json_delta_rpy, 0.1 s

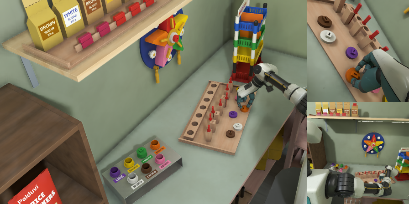R 456 -579 33, 0 0 -100, 82 57 0, 11, tips 15 29 124, 15 66 125, 7 43 74, -10 40 66, -22 39 60. Base. Camera 35 747 1250, 46 -61 -65, -84 -53 -10

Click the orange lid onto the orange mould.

{"arm": {"grip": 0.00, "thumb": {"thumb_x": 0.1, "thumb_y": 5.4, "thumb_z": -2.0}, "index": {"index_x": 0.0, "index_y": -5.1, "index_z": -1.9}, "middle": {"middle_x": 0.0, "middle_y": 0.0, "middle_z": -1.0}, "ring": {"ring_x": 0.0, "ring_y": 0.0, "ring_z": -1.0}, "little": {"little_x": 0.1, "little_y": -1.0, "little_z": -1.2}}}
